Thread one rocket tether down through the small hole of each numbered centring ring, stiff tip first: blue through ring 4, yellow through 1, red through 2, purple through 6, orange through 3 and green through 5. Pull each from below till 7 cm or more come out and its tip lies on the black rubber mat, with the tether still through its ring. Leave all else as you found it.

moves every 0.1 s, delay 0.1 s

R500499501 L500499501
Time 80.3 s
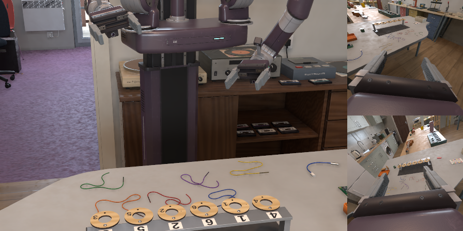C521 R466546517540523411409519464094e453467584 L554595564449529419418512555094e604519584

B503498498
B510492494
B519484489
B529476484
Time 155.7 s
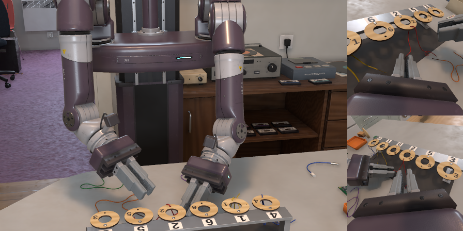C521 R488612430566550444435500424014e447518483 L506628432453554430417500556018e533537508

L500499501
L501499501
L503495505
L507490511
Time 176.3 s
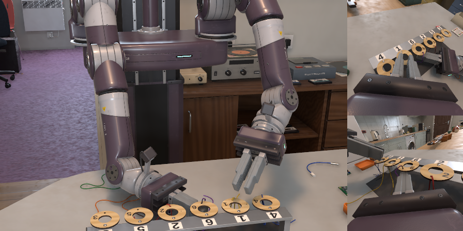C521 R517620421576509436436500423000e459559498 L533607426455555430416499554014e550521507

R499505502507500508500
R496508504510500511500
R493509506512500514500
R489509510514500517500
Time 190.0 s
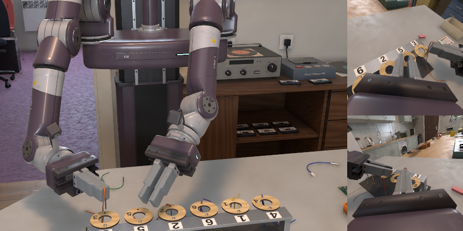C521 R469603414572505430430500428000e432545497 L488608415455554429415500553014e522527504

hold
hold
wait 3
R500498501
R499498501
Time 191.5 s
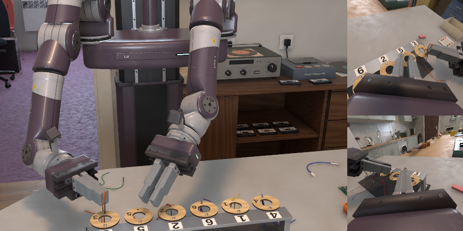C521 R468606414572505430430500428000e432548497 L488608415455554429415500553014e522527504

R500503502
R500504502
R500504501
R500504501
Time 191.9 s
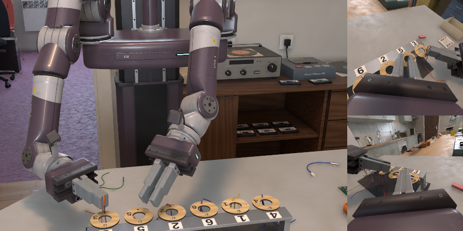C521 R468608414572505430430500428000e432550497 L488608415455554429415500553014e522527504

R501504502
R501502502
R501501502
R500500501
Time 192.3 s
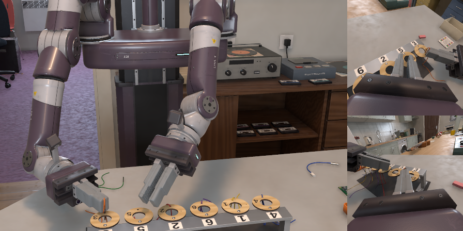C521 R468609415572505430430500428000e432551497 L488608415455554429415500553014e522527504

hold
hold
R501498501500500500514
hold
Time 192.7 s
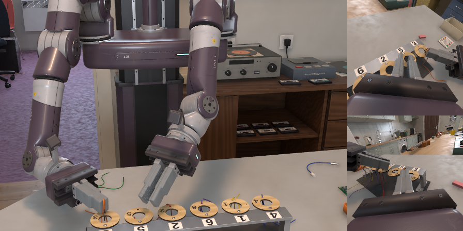C521 R468610415572505430430500428011e432552497 L488608415455554429415500553014e522527504

hold
hold
hold
hold
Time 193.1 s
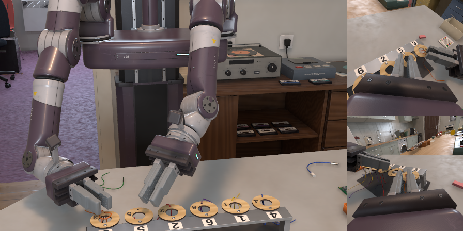C521 R468609415572505430430500428014e432552497 L488608415455554429415500553014e522527504

hold
R499499503504500504500
R497500505509500509500
R496499506514500514500
R496500506517500517500
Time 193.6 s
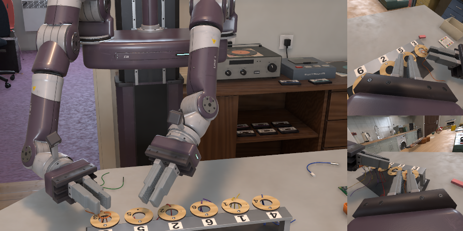C521 R467610415570517431430501429014e432542497 L488608415455555429415500553014e522527504

R495502508517500518500 L501499502
R492504510515499516500
R487506514510499511500
R483507519
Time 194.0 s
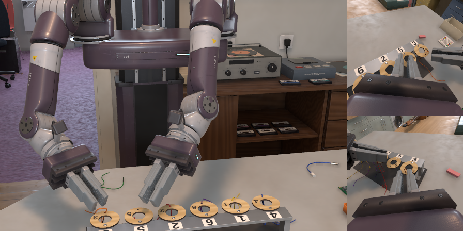C521 R465611418564545437430500429014e432530497 L488608415455554429415500553014e522527504

R484503519
R487497514
R493496508
hold
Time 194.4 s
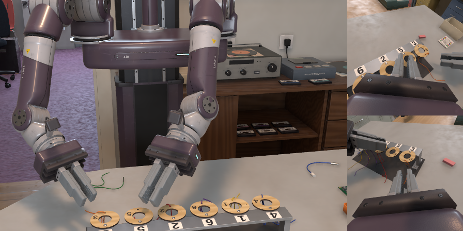C521 R457612425562550439430500429014e429527500 L488608415455554429415500553014e522527504

hold
hold
hold
hold
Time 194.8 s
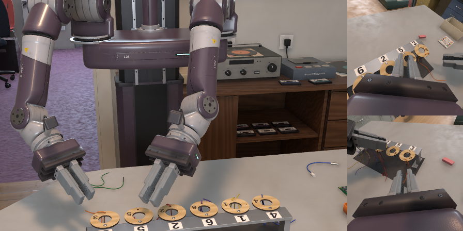C521 R457612425562550439430500428014e429527500 L488608415455555429415500553014e522527504

hold
hold
hold
hold
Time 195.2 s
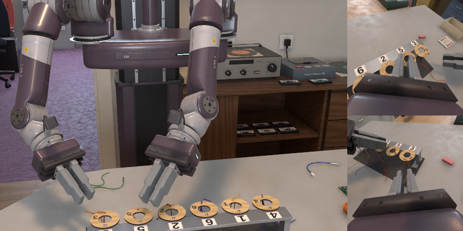C521 R457612425562550439430500428014e429527500 L488608415455554429415500553014e522527504

hold
hold
hold
hold
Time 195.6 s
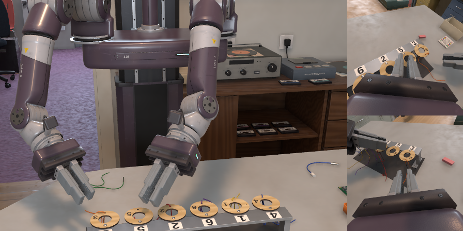C521 R457612425562550439430500428014e429527500 L488608415455554429415500553014e522527504

hold
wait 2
L500499502500500500503
L499499508499501501500
L498499515497502502500
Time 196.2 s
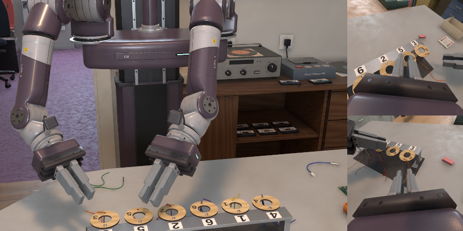C521 R457612425562550439430500428014e429527500 L488608415455554429415500553017e522527505

L495501522494503504500
L492504525491505507500
L489508523488507510500
L487512517485509512500
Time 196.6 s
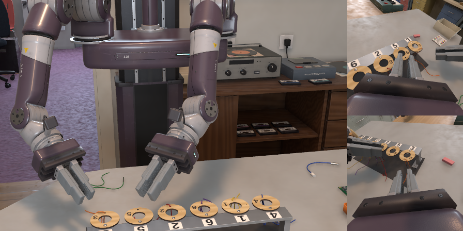C521 R457612425562550439430500428014e429527500 L485609424447544427419499558017e523531509

R501499501 L484514508484509513500
L483515500484509513500
L482514492485508512500
L482513488488507510500
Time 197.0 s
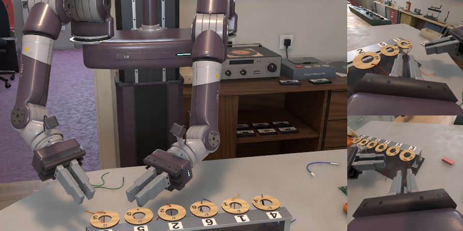C521 R457612425562550439430500428014e429527500 L478615426433517428427499568017e524554509

L481510486493504506500
L481507484497502503500
L483503485
L487501487
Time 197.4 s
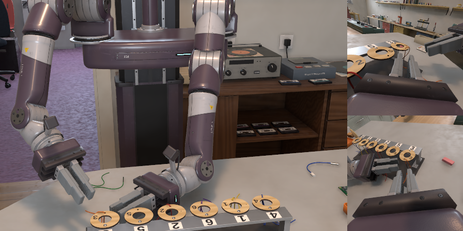C521 R457612425562550439430500429014e429527500 L469620418427505432431500573017e521571509

L491500491e494506494
L495500495500499500483
hold
hold
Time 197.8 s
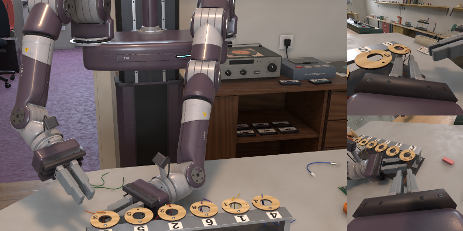C521 R457612425562550439430500429014e429527500 L466620415428505431431500572000e519574507

hold
hold
hold
L502503502504498496500e497482494
L503507503510496491500
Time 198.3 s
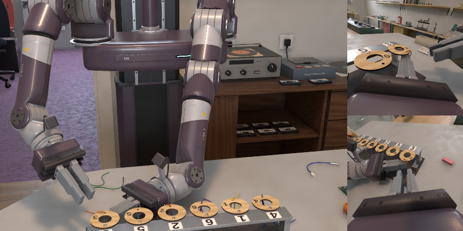C521 R457612425562550440430500428014e429527500 L466621415429508430430500571000e519571506

L505509506517494485500
L507512511522493480500
L511510515522493480500
L514509519518494484500
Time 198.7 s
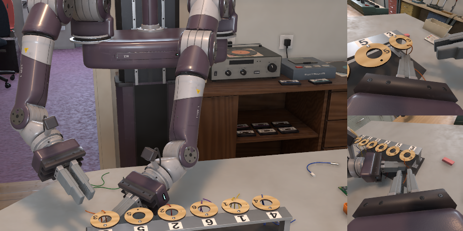C521 R457612425562550440430500428014e429527500 L469625418442543431423500564000e515548502

L517506521511497490500
L518505521505499496500
L515503518
L511502514
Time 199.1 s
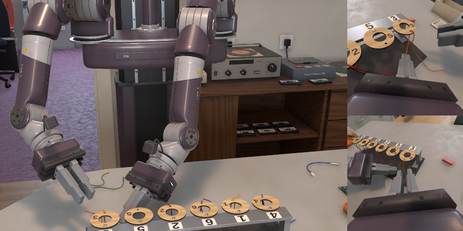C521 R457612425562550440430500428014e429527500 L476627426448554434421500562000e515539502

hold
L501500501500500500518
L499500499
hold
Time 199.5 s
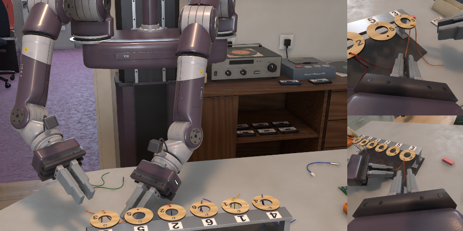C521 R457612425562550439430500428014e429527500 L476628427448554434421500562018e516539502

hold
L501498502
L504495506
L508490510
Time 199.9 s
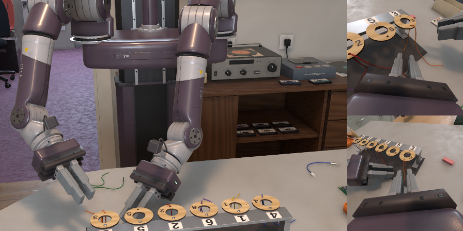C521 R457612425562550440430500428014e429527500 L477627428448554434421500562018e516538503

L512484515
L515482519
L513483517
L510487513
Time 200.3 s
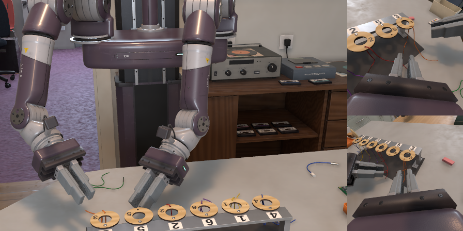C521 R457612425562550440430500428014e429527500 L482622434448554434421501562018e518531504

Le504495506
L502498502
hold
hold
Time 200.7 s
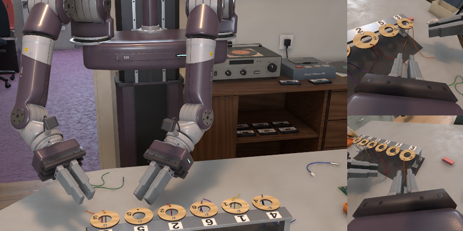C521 R457612425562550439430500428014e429527500 L484619436448554434421500562018e520527506

hold
hold
R500497505505503501540
R501494510510507501540
R504493519515514503540 L501498502
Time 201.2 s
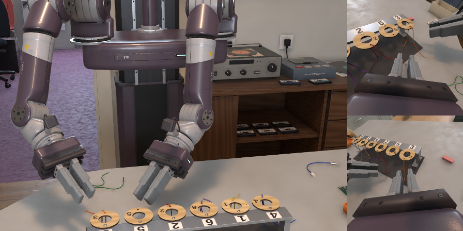C521 R457611427559554440427505432047e430523501 L483620436448554434421500562018e520527506

R505494528519521505513 L501498502
R506496531521525504500
R506498530520527502500
R506501529519528500500
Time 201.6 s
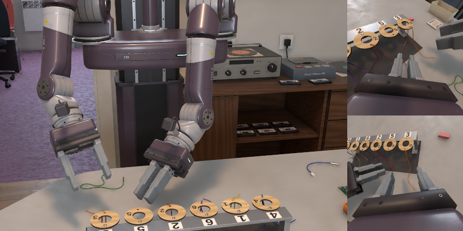C521 R459609438536573442408516464060e439509509 L484619436448554434421500562018e520527506

R507502529519528499500
R507503530519528500500
R508504533519526501500
R510508539522518504500
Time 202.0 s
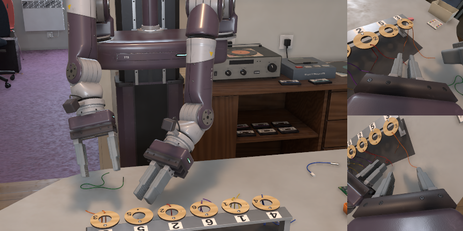C521 R462611451515587453403521508060e447502514 L484619436448554434421500562018e520527506

R511511542523508506500
R510513537520498507500
R508513529517491507500
R506514526515488506500
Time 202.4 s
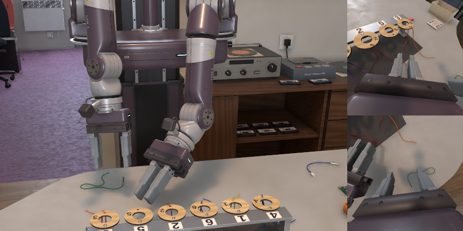C521 R466615464506597477402510516060e454496505 L484619436448554434421500562018e520527506

R504514521512490504500
R503512515508494502500
R503511510505496502500
R502510507504496502500
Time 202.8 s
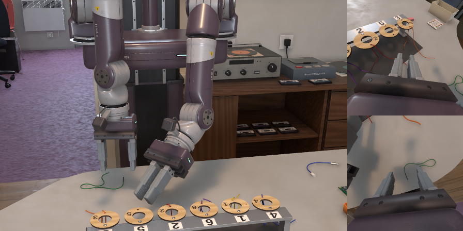C521 R468621471503600493400503505060e461495490 L484619436448554434421500562018e520527506

R501510507504496502500
R502511507504496501500
R503512506503497500500
R502512504503499500500
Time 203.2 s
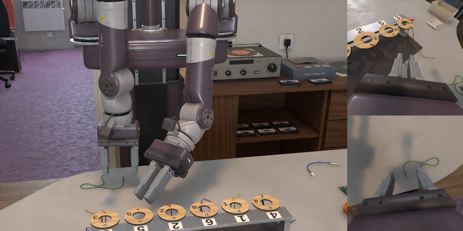C521 R469627474500600499400500499060e465501485 L484619436448554434421500562018e520527506

R500507502
hold
hold
hold
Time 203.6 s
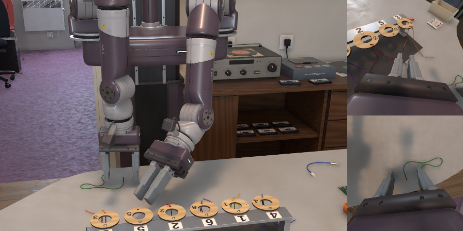C521 R469629474500600500400500499060e465503483 L484619436448554434421500562018e520527506

hold
hold
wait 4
R502499502500495500500
R503499502500491500500
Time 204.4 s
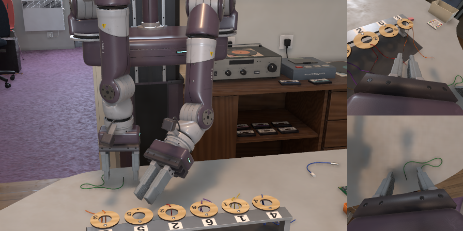C521 R469629474500600500400500498060e466503484 L484619436448554434421500562018e520527506

hold
R500500502500498500500
hold
hold
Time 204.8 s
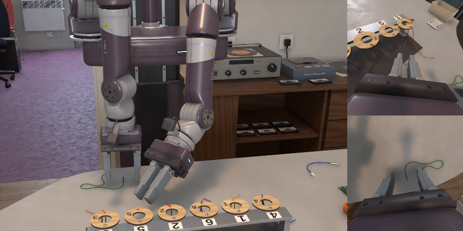C521 R470629475500600500400500490060e466503484 L484619436448554434421500562018e520527506

hold
R500499501
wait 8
R499500501
hold
hold
hold
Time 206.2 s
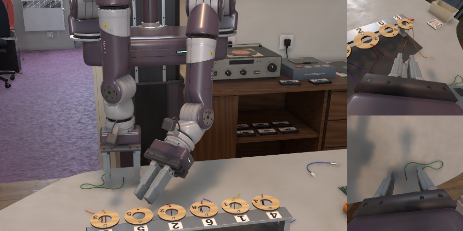C521 R469629474500600500400500490060e466503483 L484619436448554434421500562018e520527506

R500499502
R499499503500500499500
hold
hold
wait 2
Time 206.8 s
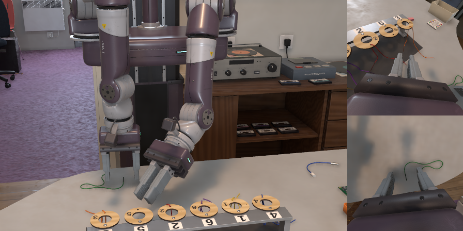C521 R469629474501600500400501490060e465503483 L484619436448554434421500562018e520527506

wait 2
R500499501500503501500
R501498500500506501500
R501498500500509501500
R501498501501513500500
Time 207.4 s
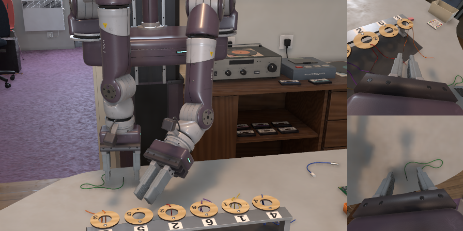C521 R469629474500600499400500498060e466502484 L484619436448554434421500562018e520527506

R501498501501515500500
R501499501501503500500
R500501501501487500500
R500501501501483499500
